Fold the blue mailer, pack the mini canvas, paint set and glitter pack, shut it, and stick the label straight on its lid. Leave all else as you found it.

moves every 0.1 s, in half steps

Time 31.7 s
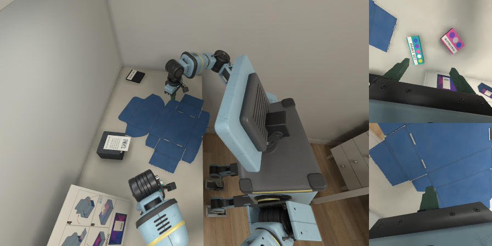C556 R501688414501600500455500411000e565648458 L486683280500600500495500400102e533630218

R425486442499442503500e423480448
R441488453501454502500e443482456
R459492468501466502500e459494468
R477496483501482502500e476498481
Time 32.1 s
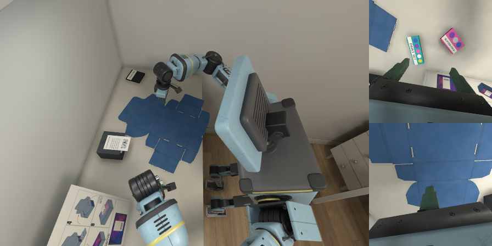C556 R490686405500600500484500401000e552645449 L486683280500600500495500400102e533630218

R492500494500494500500e494498494
R500500500
hold
hold
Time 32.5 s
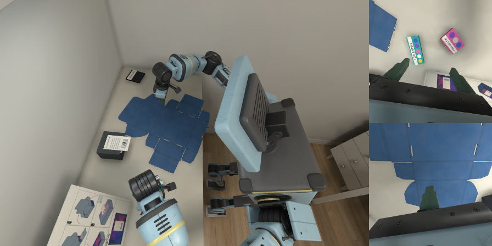C556 R489686405501600500485500401000e551645448 L486683280500600500495500400102e533630218

hold
B498500495
B492500481
B484500463
B477501449
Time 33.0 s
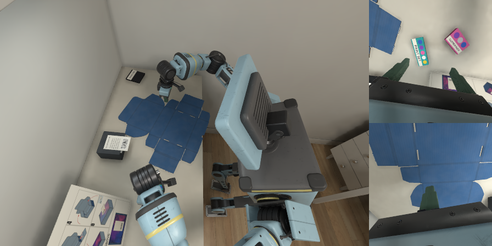C556 R497686412501600500480500402000e561645451 L487684287501600500490500400102e531630223

B474501442
B476501444
B481500454
B488500472
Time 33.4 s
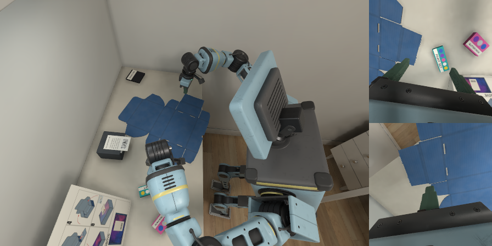C556 R524686430500600500464500407000e593645458 L494683308500600500474500403102e526630238

hold
R497502499500500500500
hold
hold
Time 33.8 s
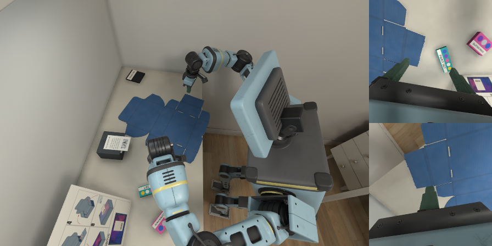C556 R526686431500600500463500407000e596645459 L494684310500600500473500404102e526630239

hold
hold
hold
R492510505 L490512518500502500460
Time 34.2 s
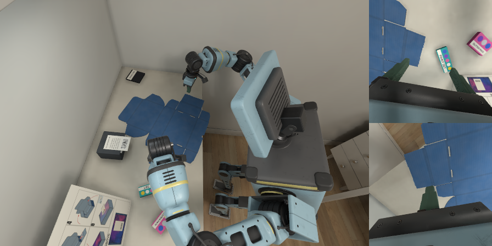C556 R526686431500600500463500407000e596645459 L494683310500600500473500404102e526630239

R483520511 L480524539500502500460
R475532513 L468538558500504500460
R470538517500498500500 L460546571500506500460
R465544520 L458552579500506500460
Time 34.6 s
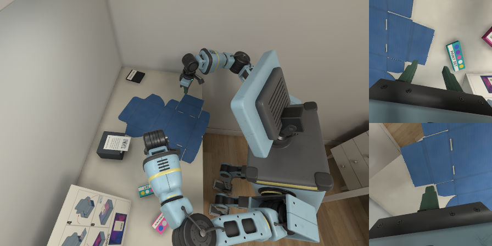C556 R521692434500600500463500407000e594647458 L488691321501600500470500405055e522634252

R462546522500498500500 L456552584501506502460
R465544520 L457550582501506502460
R470536517501498502500 L461546572
R477528512 L468538558499504503500
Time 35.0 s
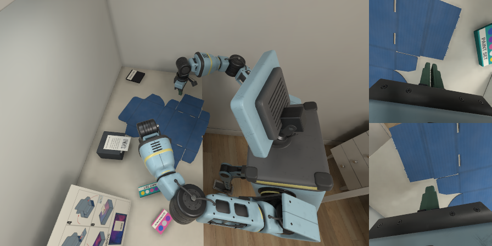C556 R514701438500600500465500406000e588651455 L480701338501600500466500406000e519642272

R484520508 L476526541
R492510505 L488512522
hold
L500500500
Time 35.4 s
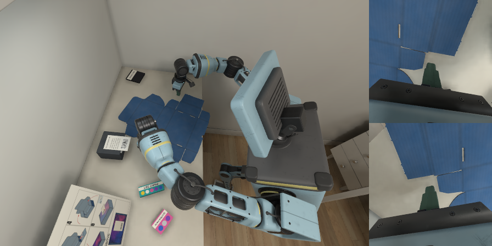C556 R512704440500600500465500406000e587653454 L477705344500600500465500406000e520645280

hold
R500506500 L500504500
R499528498 L500528500
R498550497e497514499 L500550500
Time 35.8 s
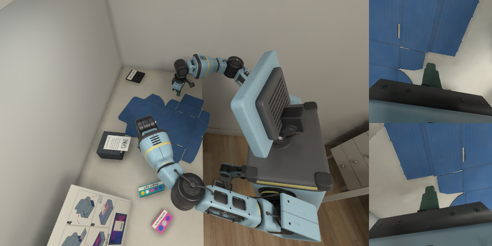C556 R512706439500600500465500406000e587654454 L477707344499600500465500406000e520646280

R498546497 L501548502e498518504
R498530497 L502530503
R498518494 L503514505
R497512492 L503510508
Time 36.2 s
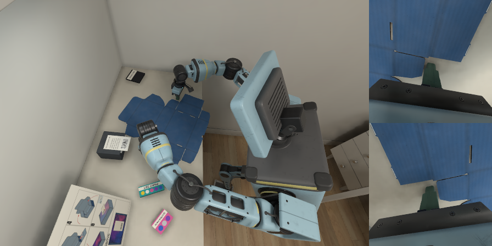C556 R511713439500600500465500406000e586656454 L477714344500600500465500406000e519649280

R497508488 L503506512
R494508483 L505506516
R494508483
L503506508
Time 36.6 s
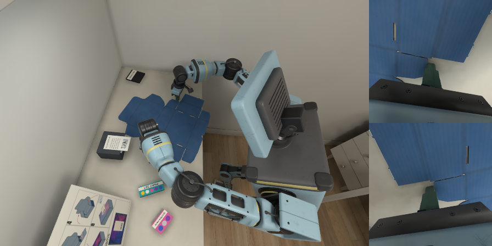C556 R511713437500600501464501407000e586656454 L478715346499600499465499406000e520650282

hold
hold
R498494494 L503494505
R498482494 L502482506
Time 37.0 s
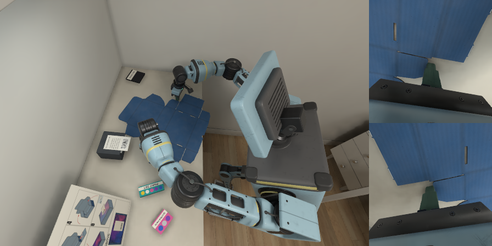C556 R511713437500600501465501406000e585656453 L478714346499600499465499406000e520650282

R495468492 L504468510
R494462487 L507462512
R494462483 L509462518
R493464478 L509466522
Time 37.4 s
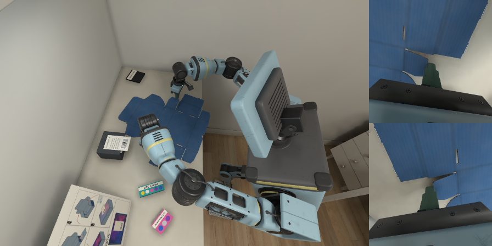C556 R510705435500600501465501407000e585653453 L478706348499600499465499406000e521646284

R491468475 L510470527
R492476479 L509478522
R502496506e504490502 L498498494
R514520536 L487522465
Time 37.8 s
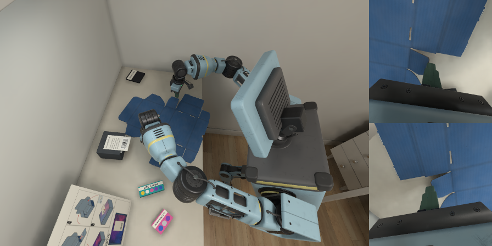C556 R510702435500600501465501406000e583651452 L479703349499600499465499406000e521644285

R513542535 L486544466502500499500
R506556513 L494556487
R498540494 L502540506
R494512483 L506510517
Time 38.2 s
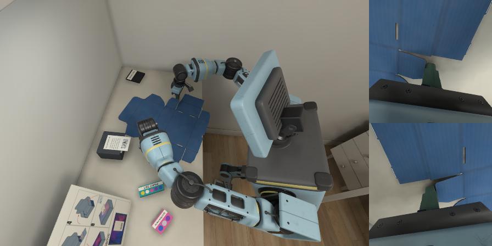C556 R511711437500600500465500406000e586655454 L478712347500600500465500406000e520649282

R492484479 L508484521
R492470479 L511470521
R489468471 L513468527
R489472467 L514472534
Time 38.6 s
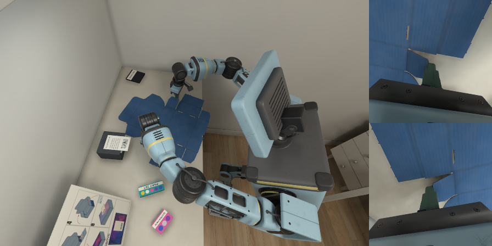C556 R509705433500600501465501406000e584653452 L479706350499600499465499406000e521646285

R485478462 L515478538
R484486460 L516486540
R484496456 L518496543
R483498459498500501500e482490483 L515498543502500499500
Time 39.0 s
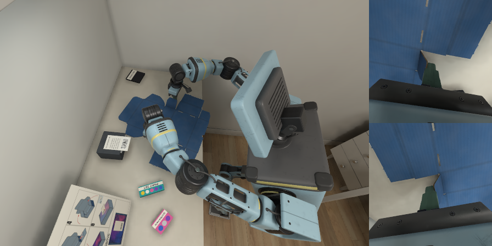C556 R506702425500600500465500406000e580651449 L482703358500600500465500406000e523645292

R484504456492500503500 L516502544508500497500
R484510456486500504500 L517512546514500496500
R484522456483500506500 L516524544517500494500
R484532460483500506500 L514530541517500494500
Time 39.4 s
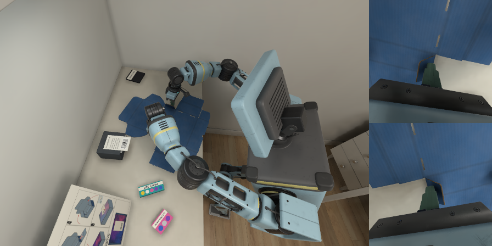C556 R503704415496599491465490407000e577653446 L486706368504599510465511407000e525648296

R487542465489500505500 L513540535511500495500
R490544473 L511544529
R495530484 L505530516
R498506497 L499506503
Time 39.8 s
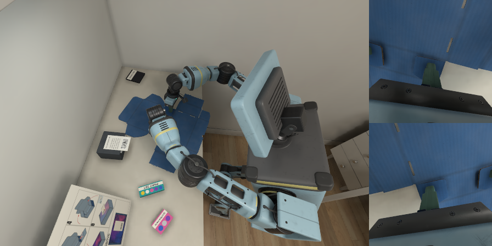C556 R501711411495599487465486407000e575657445 L487713372505599513465514407000e525653300

R504466510503500498500 L495468489497500502500
R509436525508500497500 L491438475492500503500
R516440544512500497500e510458508 L485440457487500506500
R525466555515500493500 L484464441484500505500e491464470
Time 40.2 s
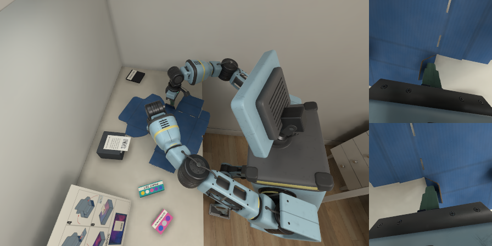C556 R504701417497600494465493406000e577652446 L485702366502600506465506407000e525648297

R546486547510500494500 L503486434489500502500e483466440
R563496531 L526496433496500500500e476472413
R581502522502500499500 L548502430e477478403
R593500517503500501500 L563498427498500501500
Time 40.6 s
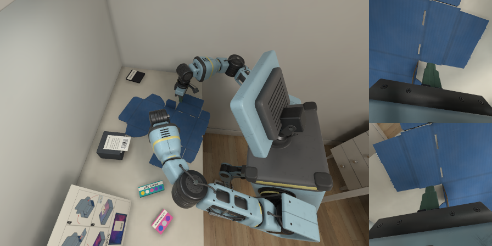C556 R518700424499600498465497406000e587650454 L492701351501600503465503406000e521641281

R607502512 L574504422
R616506507502500499500 L583508419497500499500
R617508502 L590510422497500499500
R614516494501500497500 L591516430497500499500e508486426
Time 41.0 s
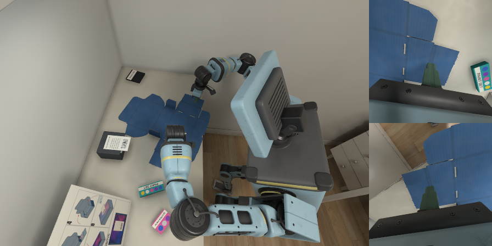C556 R542702425498600499465499406000e607652464 L510703334500600501465501406000e520637259

R604522488502500496500 L585522444497500499500e508490445
R580526485 L570524461e505496463
R551524484 L549522476e502504485
R525514491 L524514489e501502497
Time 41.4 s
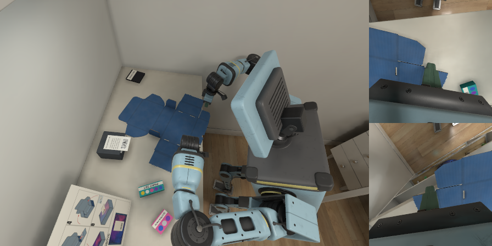C556 R557706422499600500465500406000e619654467 L522707327499600500465500406000e521636251

R508504497 L508506497
L501500502
hold
hold
R500502500 L500502500
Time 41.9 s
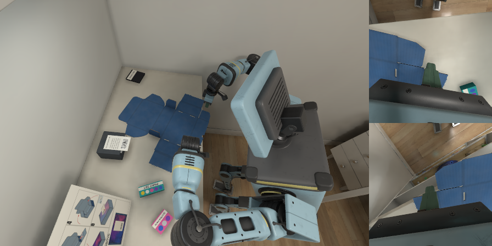C556 R558707422500600500465500406000e620655468 L523708326500600500465500406000e521636251

R498516501 L501516502
R499530503 L502530503
R500530500 L502530503
R501524497 L502522503
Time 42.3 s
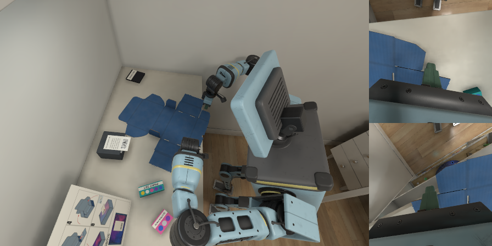C556 R558712422500600500465500406000e620656468 L523713327500600500465500406000e520638252

R498516494 L502516503
R497512492 L503512508
R495506489 L503508512
R494500487 L505506518
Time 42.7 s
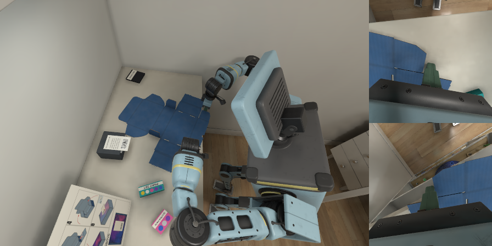C556 R557714420500600500465500406000e618657467 L524714328500600500465500406000e520639253

R496488493 L506496517
R499476498e497482499 L505484511
R498468494e497482499 L504470510
R497464488 L505462511
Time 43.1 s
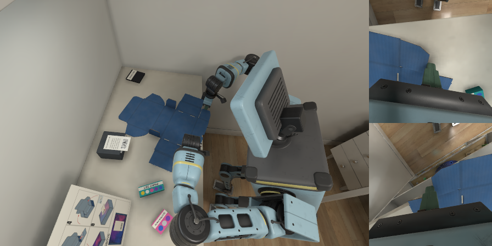C556 R557709419500600501465501406000e617655467 L525710330500600500465499406000e520638255

R494464483 L505462516e505478511
R493466481 L507464522e505476516
R491470478 L509468525
R493478481 L507476519
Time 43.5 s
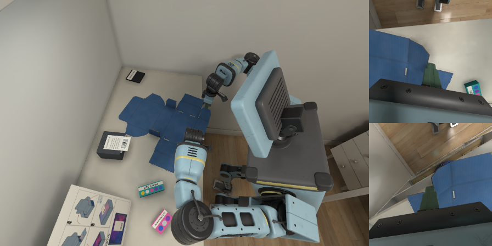C556 R556702416500600501465501406000e613652466 L526704333500600499465499406000e521634257

R504496510 L497496492
R513520539 L486520464
R513542535 L487542465
R506554513 L494554487500500500500
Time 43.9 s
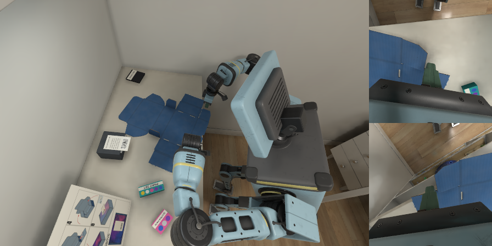C556 R558707421500600500465500406000e618654467 L524709328500600500465500406000e521636253

R498540494 L502540506
R494514483 L506512517e498498523
R492486479 L508484521
R492470479 L507470522
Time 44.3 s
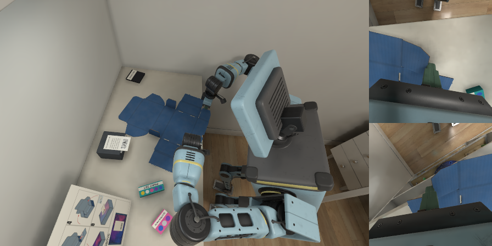C556 R556709418500600501465501406000e616655467 L525710331500600499465499406000e520637256

R490468473 L510468527
R490472469 L511470533
R487478465 L514476536
R486486464 L513484539
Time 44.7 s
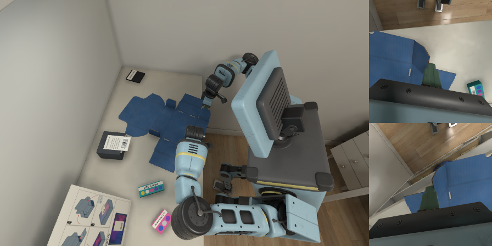C556 R554702412500600500465500406000e610652465 L527703337500600499465499406000e521634260

R484494460e461488487 L515496543
R484496460e461488487 L515498543
R484502456492500503500e472496489 L518504543508500497500
R484512453484500505500 L517512546516500495500
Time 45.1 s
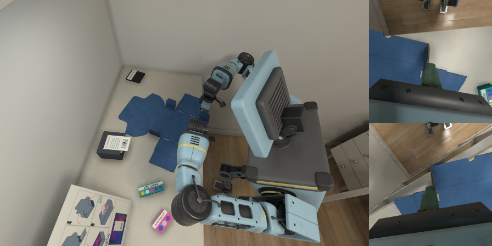C556 R551702403499600497465496406000e603650463 L531703346501600503465503406000e521634268

R484522456483500506500 L516520544517500494500
R483530459483500506500 L515532543517500494500
R486538466489500505500 L514552536511500495500e495528522
R490542473 L508546528
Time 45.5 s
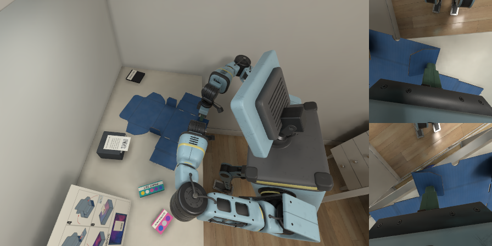C556 R548709395495599487465486407000e600654462 L534710354505599513466514407000e520639271

R495530484 L505530516
R499506498 L502506503
R503468512503500498500 L495466489497500502500
R509438525508500497500e512466504 L491436475492500503500
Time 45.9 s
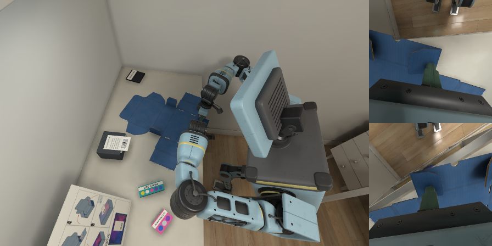C556 R548707395496599489465488407000e598655461 L533708354504599511465512407000e520639273

R515442543512500497500e521466508 L485442457489500505500
R516460556515500493500e527476509 L484460444485500507500e505480482
R490452563510500494500 L502454454492500517500e513456473
R454436562505500492536 L525440472500500526536e525430484
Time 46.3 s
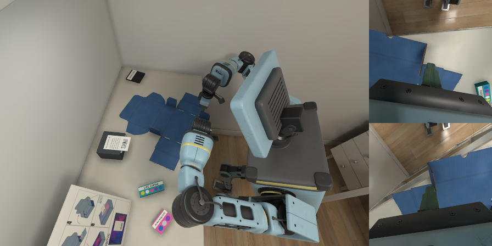C556 R547695407499600496465496406000e603649462 L532697344494600505465503406000e522631267

R415444549 L540450489503500527500
R384466538501500494500 L543474501503500519500
R371488532500500493500 L527494504502500511500
R367498530501500494500e410492441
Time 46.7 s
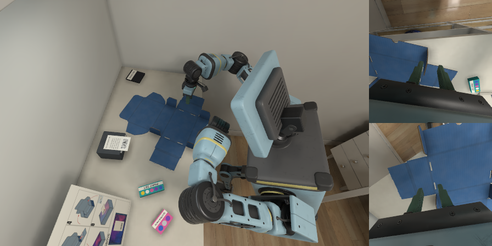C556 R524689416505600496465498406036e590646455 L540692344482598507465500406036e526621268

R377506526502500496500e413494434
R386512522501500497500e417500429
R406516520501500497500e431504432
R425514517 L500498500
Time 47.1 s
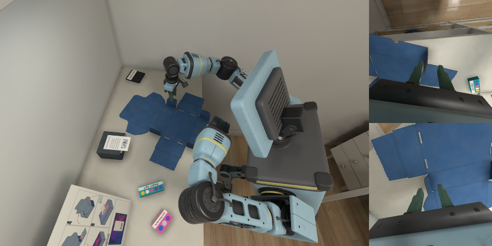C556 R501690421508600496465499406036e573645441 L539692344482598507465500406036e526621268

R454512510
R479506504
hold
hold
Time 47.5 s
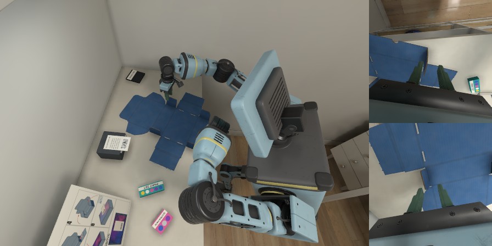C556 R497691422508600497465500406036e568646435 L540692344482598507465500406036e526621268

hold
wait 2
R497502499
hold
hold
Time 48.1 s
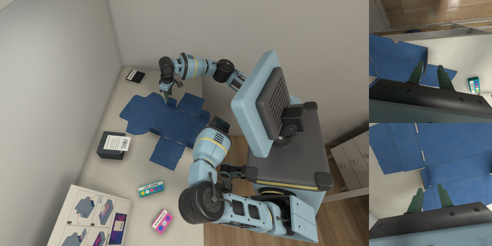C556 R497691422508600497465500406036e568646435 L540692344482598507465500406036e526621268

hold
R499528510498500494500 L500526512503500508500
R497556518497502488500 L498554520507502515500
R500568514495502489500 L493566519506502517500
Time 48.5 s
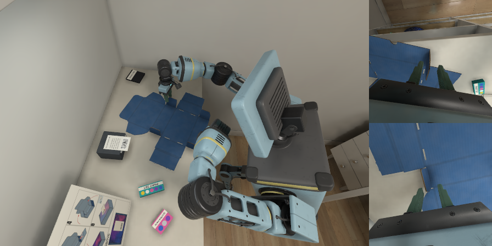C556 R496699424513599495464500407036e566649433 L539699346476596510464500407036e525623271

R503560505496500490500 L486558511505500516500
R506548498 L489546505505500511500
R505534497499500498464 L490532504504500507464e499506510
R503518498 L494518502e502500506
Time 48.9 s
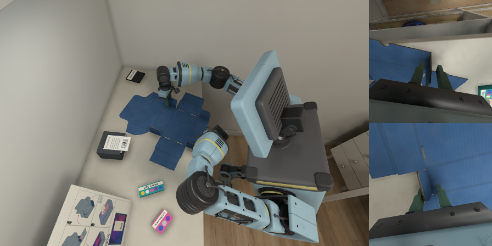C556 R497708424517598493464500407023e565655433 L537708348468594512464500407024e524626276

Le499504503
hold
hold
hold
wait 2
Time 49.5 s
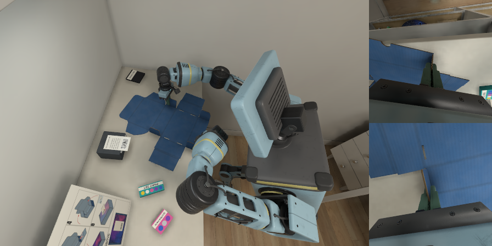C556 R497709424516598493464499407002e565656433 L537708348468594513464500407002e524627276

R501500502502500503500 L500498500499500498500
R502494503506500513500 L497494499494500487500
R504488502511500524500e541480550 L494488502489500476500
R506486501514500534500 L492486503487500468500
